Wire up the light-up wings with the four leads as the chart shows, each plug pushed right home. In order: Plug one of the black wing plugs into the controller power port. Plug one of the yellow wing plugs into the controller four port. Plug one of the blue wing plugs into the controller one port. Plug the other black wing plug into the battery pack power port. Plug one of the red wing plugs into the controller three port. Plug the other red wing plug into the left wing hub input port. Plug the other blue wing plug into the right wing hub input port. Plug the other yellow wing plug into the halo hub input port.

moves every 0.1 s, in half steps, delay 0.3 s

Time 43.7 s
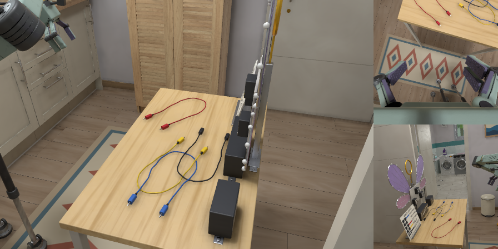C533 R397592528546588495498495400120e399553447

hold
B504501500
B513503500
B526506500
B538510500
B549513500
B556514500
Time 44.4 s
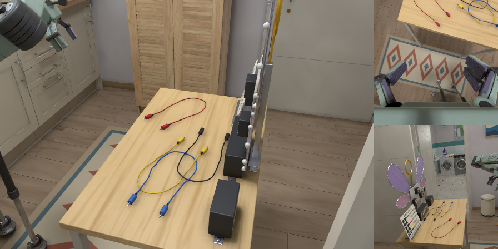C533 R400592527547588495498495400120e401553447

B562515500
B563515499
B561515499
B557514500
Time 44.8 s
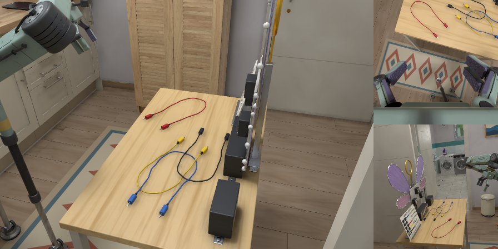C533 R418592523547588494498495400120e420553442

B549513500
B539510500
B528507500
B515503500
